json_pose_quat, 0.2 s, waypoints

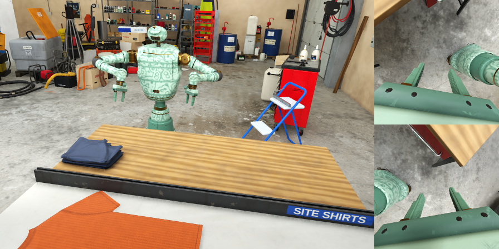R 437 -238 968, 26 -7 -96, 79 -56 26, 61. L 360 332 964, 13 -12 -99, -71 -71 -1, 60. Base. Camera 2447 598 1697, -91 -12 -40, -15 99 3
{"right": {"position": [0.437, -0.238, 0.968], "rotation": [0.094, 0.878, 0.460, 0.099], "gripper": 0.061}, "left": {"position": [0.360, 0.332, 0.964], "rotation": [0.030, 0.921, -0.381, 0.081], "gripper": 0.060}, "base": [0.000, 0.000, 0.000]}

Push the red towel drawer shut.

{"done": true}
